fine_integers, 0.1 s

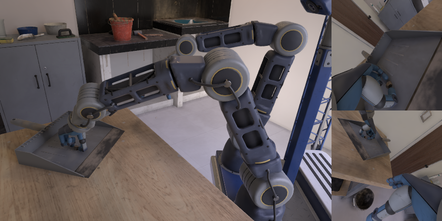R 545 -146 81, 0 0 -100, 100 0 0, 81, tips 13 -10 103, 18 89 104, 3 90 105, -11 90 102. L 765 97 4, 0 0 -100, -91 42 0, 14, tips 14 -20 91, 15 -56 92, 5 -37 58, -8 -34 51. Camera 464 690 451, 4 -89 -45, -100 -6 2
54549,-14639,8105,-22210,-22200,23,8060,1251,-1033,10330,1776,8897,10428,329,8961,10529,-1056,8988,10218,76504,9670,403,-16921,26460,-69,1397,1353,-1963,9135,1525,-5587,9188,519,-3654,5799,-831,-3423,5115

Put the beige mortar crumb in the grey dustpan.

54548,-14639,8104,-22215,-22201,11,8060,1251,-1032,10330,1776,8897,10428,329,8961,10529,-1056,8988,10219,76519,9736,499,-16920,26462,-69,1823,1353,-1663,9035,1325,-6187,9089,520,-3712,6123,-831,-3423,5515
